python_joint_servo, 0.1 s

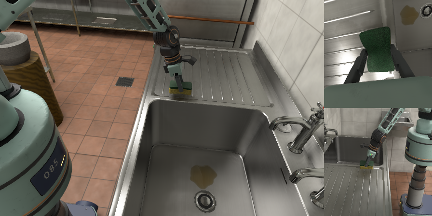R joints -59 55 -17 92 -4 21 54, 517 433 937, 34 0 -94, 0 -100 0, 51. Torso joints 266. Camera 481 -295 1448, -4 75 -66, 99 10 5
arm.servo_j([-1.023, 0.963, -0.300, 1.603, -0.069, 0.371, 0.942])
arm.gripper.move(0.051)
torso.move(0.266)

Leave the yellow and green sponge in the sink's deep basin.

arm.servo_j([-0.946, 0.895, -0.288, 1.674, -0.083, 0.346, 0.877])
arm.gripper.move(0.050)
